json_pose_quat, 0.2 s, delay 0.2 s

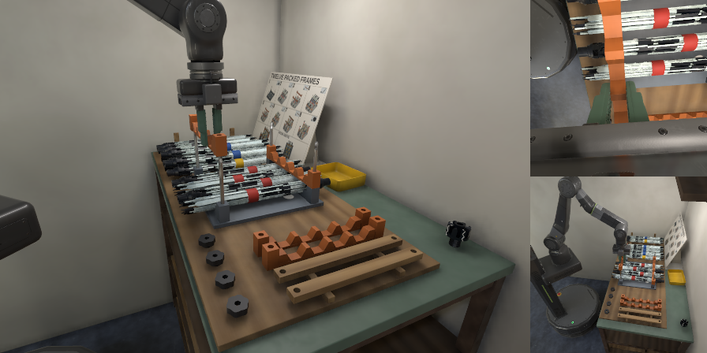R 377 -404 183, 0 -1 -100, 72 -70 1, 17. Base. Camera -151 -734 343, 87 34 -37, 37 -93 1
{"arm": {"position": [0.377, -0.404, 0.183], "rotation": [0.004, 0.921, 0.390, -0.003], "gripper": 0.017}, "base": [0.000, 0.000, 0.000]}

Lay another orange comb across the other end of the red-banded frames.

{"arm": {"position": [0.377, -0.404, 0.177], "rotation": [0.005, 0.921, 0.390, -0.003], "gripper": 0.000}}
